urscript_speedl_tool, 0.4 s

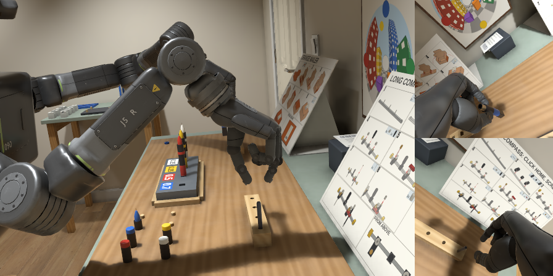R 60 233 652, 0 100 0, 100 0 0, 9, tips 15 30 124, 15 64 126, 7 43 74, -9 40 66, -21 39 60. L 24 201 1119, 0 100 0, -100 0 0, 3, tips 15 -33 124, 16 -58 125, 7 -44 66, -10 -42 59, -21 -41 53. Base. Camera 371, -2 24 97, 100 10 0

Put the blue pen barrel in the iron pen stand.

speedl(in_tool([-0.001, 0.000, 0.000, 0.00, 0.00, 0.00]), a=5) # right
rq_move(232) # right
set_thumb([0.000, 0.000, 0.000]) # right
set_index([0.000, 0.000, 0.000]) # right
set_middle([0.000, 0.000, 0.000]) # right
set_ring([0.000, 0.000, 0.000]) # right
set_little([0.000, 0.000, 0.000]) # right
speedl(in_tool([0.215, 0.089, 0.013, 0.00, 0.00, 0.00]), a=5) # left
rq_move(255) # left
set_thumb([0.000, 0.000, 0.000]) # left
set_index([0.000, 0.000, 0.000]) # left
set_middle([0.000, 0.000, 0.000]) # left
set_ring([0.000, 0.000, 0.000]) # left
set_little([0.000, 0.000, 0.000]) # left
set_base([0.000, 0.000, 0.000])
